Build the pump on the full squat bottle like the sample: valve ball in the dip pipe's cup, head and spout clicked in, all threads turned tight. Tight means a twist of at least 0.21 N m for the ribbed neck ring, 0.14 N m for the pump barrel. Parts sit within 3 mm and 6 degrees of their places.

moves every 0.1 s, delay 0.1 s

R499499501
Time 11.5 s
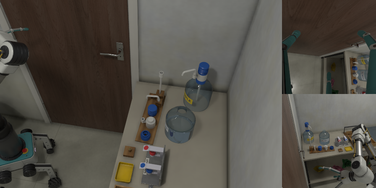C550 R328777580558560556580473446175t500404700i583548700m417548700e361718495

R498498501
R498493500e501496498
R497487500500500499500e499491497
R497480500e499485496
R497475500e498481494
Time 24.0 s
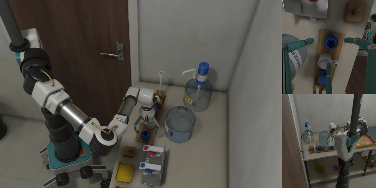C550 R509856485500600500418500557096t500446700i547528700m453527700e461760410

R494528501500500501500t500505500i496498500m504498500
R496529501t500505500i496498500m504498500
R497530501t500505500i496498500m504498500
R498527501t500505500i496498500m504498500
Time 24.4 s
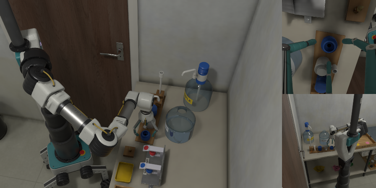C550 R507865486499600500418499557083t500453700i542524700m458524700e461764411

R498523501t500505500i496498500m504498500
R499514501t500505500i496497500m505498500
R499507500t500505500i496497500m504497500
Rt500505500i495497500m504497500
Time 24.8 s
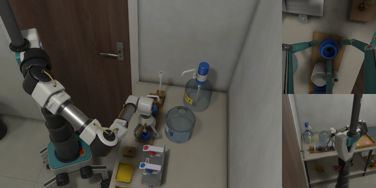C550 R507874486499600500418499557072t500459700i538522700m463522700e461768413

Rt500505500i495498500m504497500
Rt500506500i495498500m505497500
Rt500506500i495497500m505497500
Rt500506500i495497500m505497500
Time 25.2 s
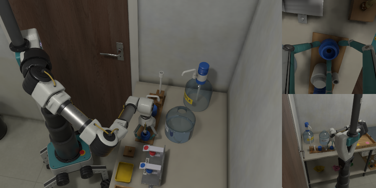C550 R507875486499600500418499557061t500465700i533519700m467519700e461768414

Rt500502499i498499499m502499499
Rt500508497i490494497m510494497
Rt500515496i481489495m519489495
R499491501500498499500t500519495i476486493m525486493e502493498
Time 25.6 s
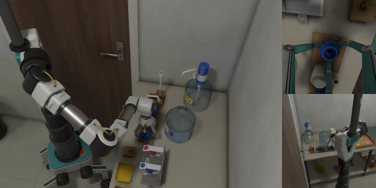C550 R507875486499600500418499557054t500469699i530518699m470517699e461768413

R499476501500495499500
R502457501500489498500m524485493
R505440501500482498500
R511430503500475497500
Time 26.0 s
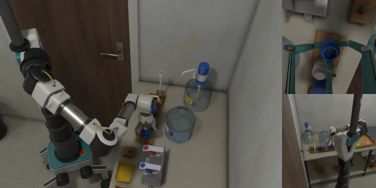C550 R508866486501600501413500550053t500470699i529517699m471518699e461765412

R517426504499470497500
R525428506499467497500
R532430507498466497500
R539434509498465496500
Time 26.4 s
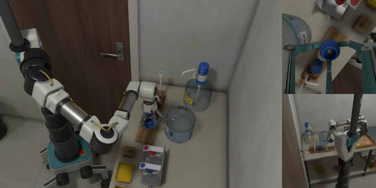C550 R515842487505600501401504517053t500470699i529517699m470517699e463755409

R545438510498464496500e517475516
R551444511498465495500e519477521
R557451512497466495500e521479527
R560461513497469495500
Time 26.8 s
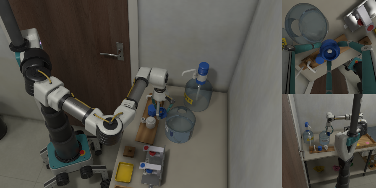C550 R531821490509600502404509475053t500470699i529517699m470517699e469747414

R560472512497472496500
R552486511497477497500
R538501508498483497500
R523509505499489497500
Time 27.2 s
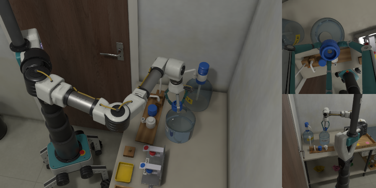C550 R551813494512599502417511446053t500470699i529517699m470517699e476742427

hold
Rt500517496i476487493
R499499501
hold
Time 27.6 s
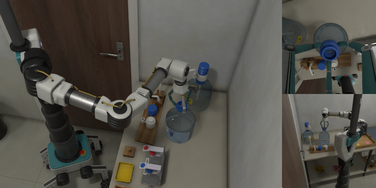C550 R556815495514599502421512440053t500470699i529518699m470517699e478743431

hold
R499500501499500500500
R500502502499500501500
R501504502498500502500
R500505502
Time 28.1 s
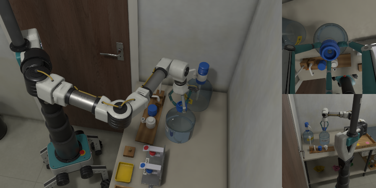C550 R556816495514599502421512440053t500470699i529518699m470517699e478743431

R499505501
R498505501
R499505501
R499504501
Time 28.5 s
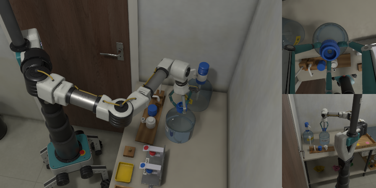C550 R557818495512599501421510440053t500470699i529518699m470517699e479744433

R500503501
R502501501
R503500501
R503500502500500501500m525486492
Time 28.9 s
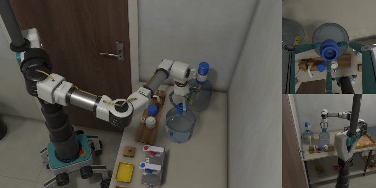C550 R557820495512599501421510440053t500470699i529518699m470517699e479745434

R502501502500500502500
R501502502499500505500
R501503502499500507500
R501504502499500508500
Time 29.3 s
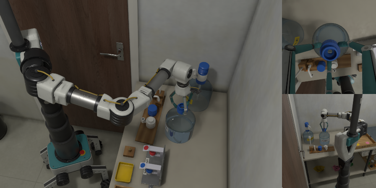C550 R558821495509600500420507440053t500471699i529518699m470518699e480745437

R501504502499500508500
R500503502
R499502502499500503500
R499503502t500515497i476487493m524484493
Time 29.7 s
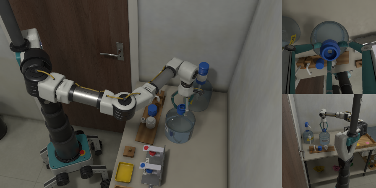C550 R558823495500600499420499440053t500471699i529518699m471518699e482745444

R499503502500500501500
hold
hold
hold
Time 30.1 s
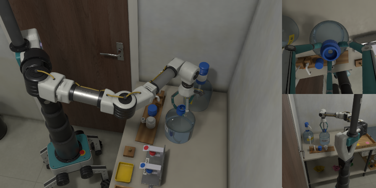C550 R558824495498600498420497440053t500472699i529519699m471519699e482746445

R498500501
R497500500500502499500
R498500499500510499500
R498500499500520500500e500500500
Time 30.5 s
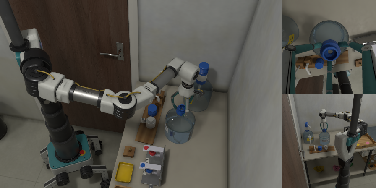C550 R558824495498600498420497440053t500471699i529519699m471519699e482746445

R498500499500535500500i474488493m523484493
R498500499500548500500
R498501499500559500500e499503499
R497501498500566500500m524484492
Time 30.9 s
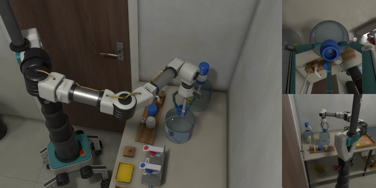C550 R558824494498600499404498471053t500471699i529518699m471518699e482746444

R497501499500569500500
R496501499500571500500
R496501499500571500500e498505495
R496501500500571500500e498503495
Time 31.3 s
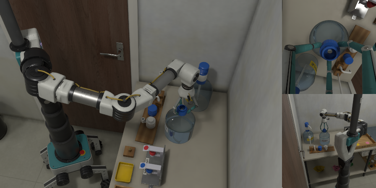C550 R557824494498600501412498547053t500470699i529518699m471518699e481747442

R496501500500571500500e499503496
R496501500500571500500e498503495
R496501501500571500500
R496501502501571500500
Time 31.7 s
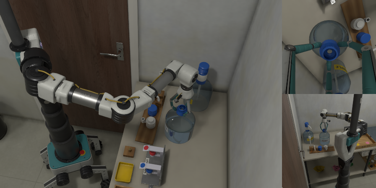C550 R557824493500600502476498597053t500470699i529518699m470517699e480748440

R496501502501571500500
R496501502501571500500i476488493m525486493
R496501503500571500500e499506501
R497501503500571501500e500504503
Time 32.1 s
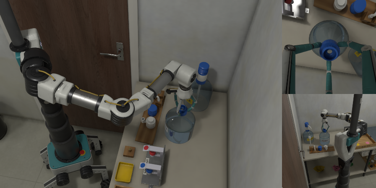C550 R556824494502600502556497583053t500470699i528518699m470517699e480750438

R497501504500571500500
R498501504500571500500
R498501504500571500500
R499501503500571500500e501506508
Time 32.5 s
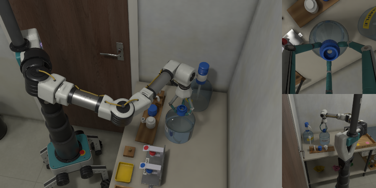C550 R556824494502600500597498524053t500470699i528518699m470518699e480751439

R499501503500571500500
R500501503500571500500
R500501503500571499500
R500501502500571499500e502506509
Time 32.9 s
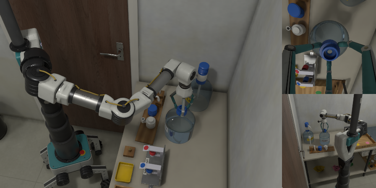C550 R556824495501600499577498436053t500470699i528518699m470518699e480753442

R500501501500571500500
R501501501500569500500
R500501501500563500500
R500501501500553500500
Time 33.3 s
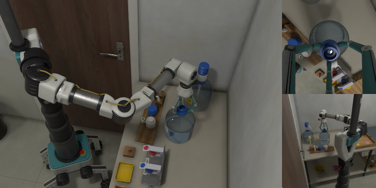C550 R557824495500600498515498401053t500470699i529518699m470518699e480755445

R499501501500535500500e500502503
R499501501499518500500
hold
hold
